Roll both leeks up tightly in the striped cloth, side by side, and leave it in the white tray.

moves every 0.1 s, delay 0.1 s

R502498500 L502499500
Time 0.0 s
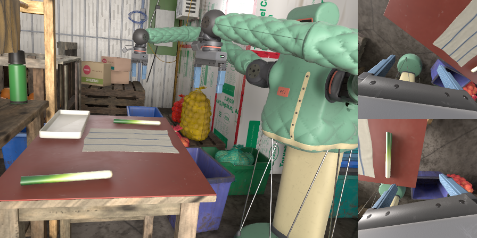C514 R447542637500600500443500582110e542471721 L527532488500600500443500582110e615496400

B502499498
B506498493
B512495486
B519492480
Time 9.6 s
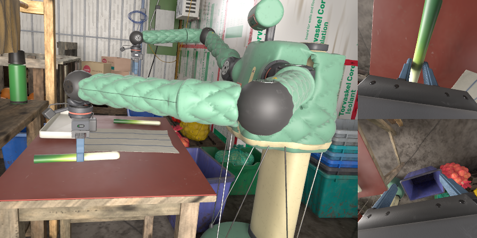C514 R432542702500600499474501597110e549472750 L433586447500600500466500594028e548525390

L512500553500503500500
L512499553
L513498554501502500500
L513498553501503500500e475502518
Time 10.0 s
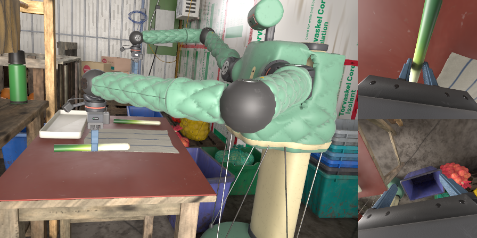C514 R432542702500600499474501597110e549472749 L437587470500600500469500595028e540526395

L512499553500503500500e473501520
L512499555500503500500e471501522
L512500554e471504523
L512497553501502500500e471504525
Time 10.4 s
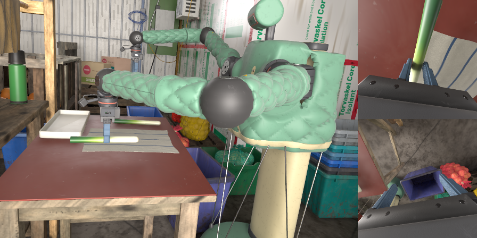C514 R432543702500600499474501597110e549471750 L441587493500600499473500596028e530526401

L512497552501503500500e470504528
L512499553500503500500e469504530
L512499554500502500500e469504531
L512499554500502500500e468504535
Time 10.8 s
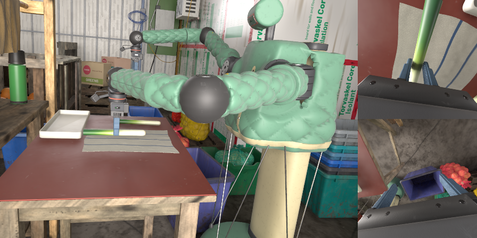C514 R432542702500600500474501597110e549471749 L445587516500600499476501597028e519527411

L512498554501503500500e470505535
L512498555501503500500e470503537
L512498553501502500500
L513498555500502500500
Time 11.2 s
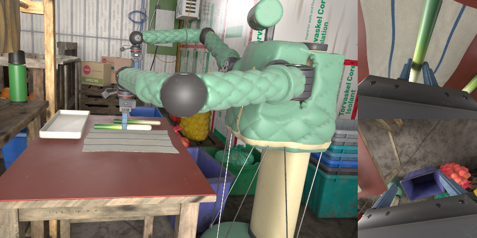C514 R432543702500600499474501597110e549471749 L449587539500600500480500598028e507528424

L512498554500503500500
L512499552
R502498499 L512498553501502501500
L512498553501503501500
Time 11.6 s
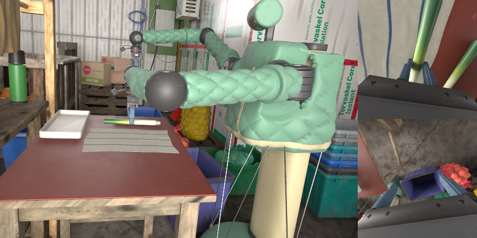C514 R432542702500600499474501597110e549471749 L453587562500600500483500598028e495528441

L511498550500503500500
L510499543500502500500
L508498533
L505498519
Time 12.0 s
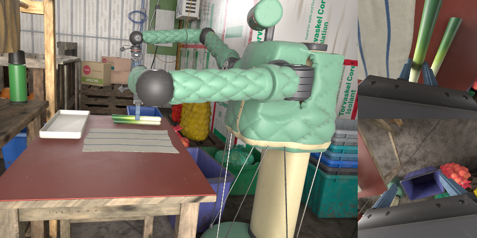C514 R432543702500600499474501597110e549471749 L456587582500600500486500599028e487529458

L503498508
hold
hold
hold
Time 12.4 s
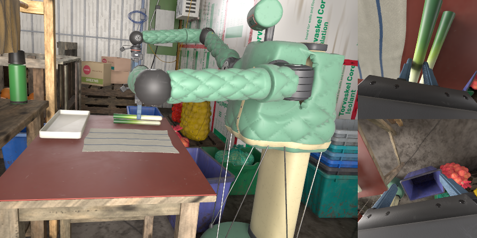C514 R432542701500600500474501597110e549471749 L457587586500600500486500599028e485529462

L501502500
L501508501
L501515500
L501517500
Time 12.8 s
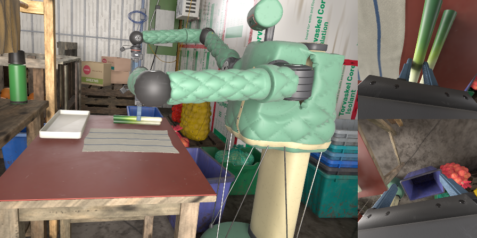C514 R432542702500600499474501597110e549471749 L457590586500600500486500599028e485531463

L501516499
L502512499500500500510
L502506499500500500509
hold
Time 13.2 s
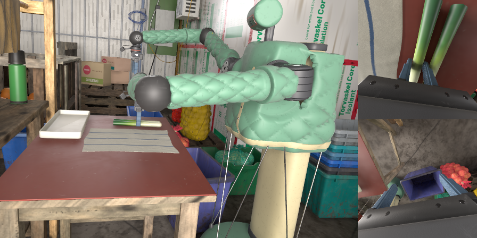C514 R432542702500600499474501597110e549471749 L457597586500600500486500599028e485534463

hold
L501497500
L501492499
L501486499500500500505
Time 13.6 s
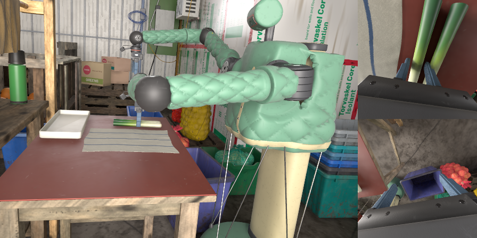C514 R432542702500600499474501597110e549471749 L457596586500600500486500599037e485535463

L501479501
L501476504500500500540
L500483510500500500540
L499495514500500500521
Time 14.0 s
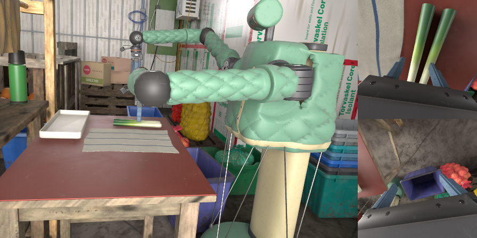C514 R432542702500600499474501597110e549471749 L457588587500600500486500599073e484531464

L499510511
L500519505
L501520501
L502515499
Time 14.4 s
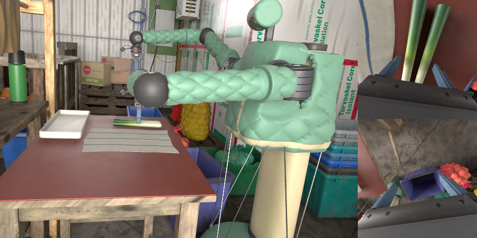C514 R432543702500600499474501597110e549471749 L456593592501600500486500599083e483532468

L502508499
hold
hold
L501498499500500501493
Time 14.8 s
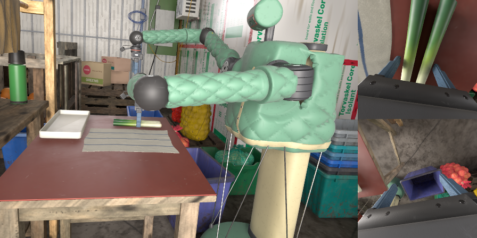C514 R432542702500600499474501597110e549471749 L456597591500600500486500599083e483535468

hold
L501498499
L501498500500500500493
hold
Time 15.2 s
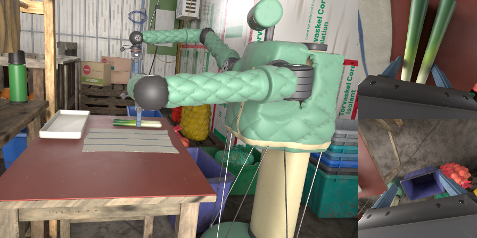C514 R432542702500600499474501597110e549471749 L456597591500600500486500599069e483535468

L501499500500500500493
L501499499
L501498499501500500493
L501498499
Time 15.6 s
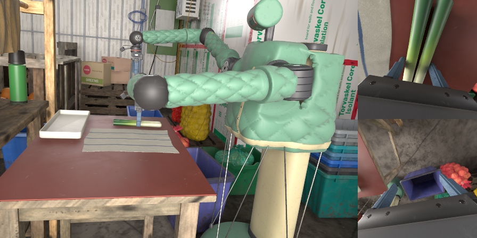C514 R432542702500600499474501597110e549471749 L456597592500600500486500599057e483535468

L501498499500500500493
hold
hold
hold
hold
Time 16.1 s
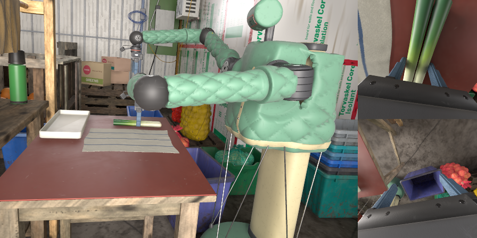C514 R432542702500600499474501597110e549471749 L456597591500600500486500599057e483535468

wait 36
L501497500
L501492500
L501485498
L501477490
L501474479
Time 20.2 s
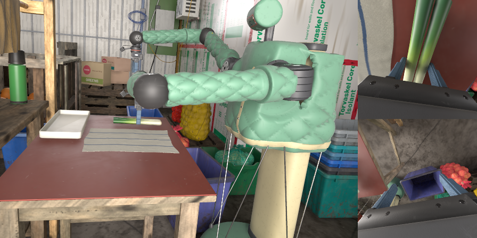C514 R432542702500600499474501597110e549471749 L456593591500600500486500599057e483533468

L500481464500499500500
L498491452
L498498446500498500500
L498499445
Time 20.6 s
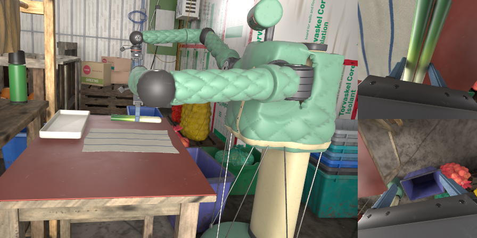C514 R432542702500600499474501597110e549471749 L456587575500600500485500599057e488529455

L499499447500499500500
L499499448500499500500
L499499452500498500500
L499499455
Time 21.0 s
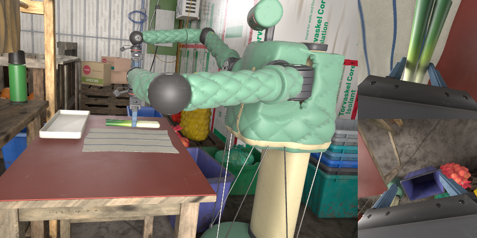C514 R432542702500600499474501597110e549471749 L456588553500600500483500599057e498529436

L499499467
L500499479
L501498491
hold
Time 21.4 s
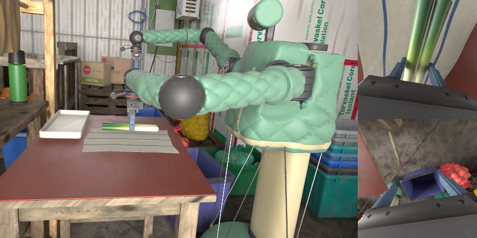C514 R432542702500600499474501597110e549472749 L455588541500600500482500598057e506529425

hold
hold
hold
hold
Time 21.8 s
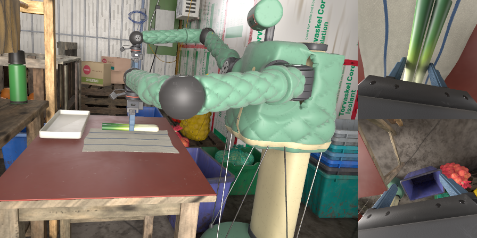C514 R432542702500600499474501597110e549472749 L455588541500600500482500598057e506529425

L501502500
L501507500
L501512499
L501515499
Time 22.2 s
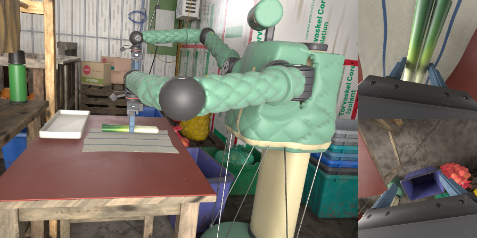C514 R432542702500600499474501597110e549472749 L455591541500600500482500598057e506530425

L501514499
L501510500500500500510
L502504500500500500508
hold
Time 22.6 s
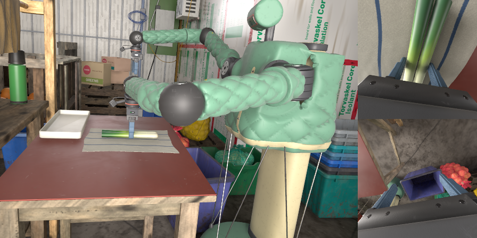C514 R432542702500600499474501597110e549472749 L455597541500600500482500598062e506534425

hold
L501498499
L501493499e497496504
L501486500e497490502
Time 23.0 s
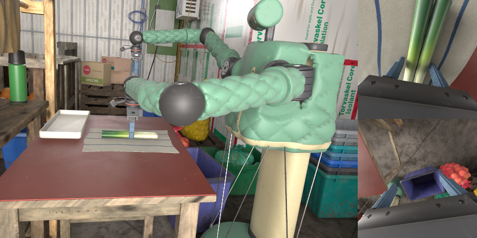C514 R432542702500600499474501597110e549472749 L456596541500600500482500598065e506534425

L503474502e496486503
L508469506500500500493e495488505
L519475518
L530489530500500500493
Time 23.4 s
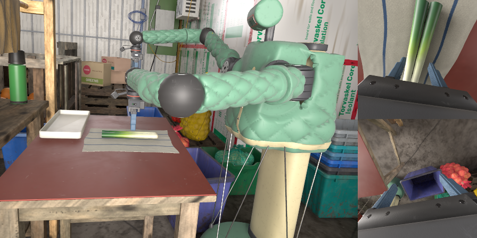C514 R432542702500600499474501597110e549472749 L457586543500600500482500598058e506528426

L536498538
L536500538500499500493
L537501538
L536501536500500500493
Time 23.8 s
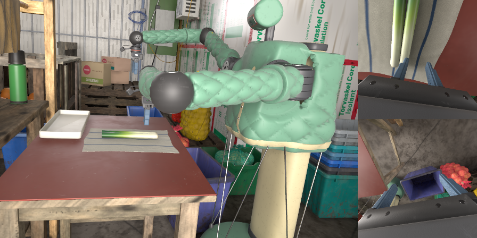C514 R432543702500600499474501597110e549471749 L471585559500600500482500598044e499528434

L534500534
L531500530500500500493
L522500521
L514499513501500500496
